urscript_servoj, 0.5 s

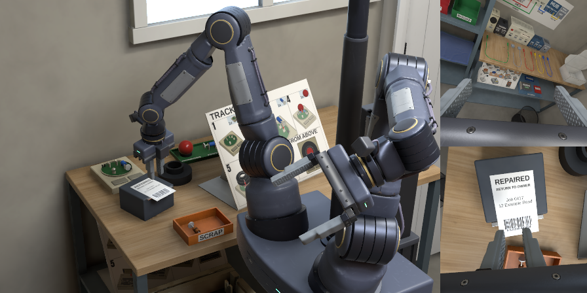R joints -9 9 -59 119 -25 39 43, 246 -488 153, -8 -18 -98, -95 -28 12, 23. L joints 60 -33 9 105 54 75 127, 347 332 520, 84 -29 -45, -10 -91 40, 110. Torso joints 589. Base. Camera 943 1181 1172, -42 -78 -46, -88 48 0
servoj([-0.1577, 0.1558, -1.0271, 2.0788, -0.4378, 0.6785, 0.7524]) # right
rq_move(202) # right
servoj([1.0467, -0.5680, 0.1644, 1.8265, 0.9447, 1.3036, 2.2112]) # left
rq_move(0) # left
set_torso([0.589])
set_base([0.000, 0.000, 0.0000])

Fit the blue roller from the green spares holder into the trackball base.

servoj([0.1981, 0.1900, -0.9143, 1.7786, -0.1936, 0.7233, 0.0433]) # right
set_base([0.000, 0.000, 0.0002])
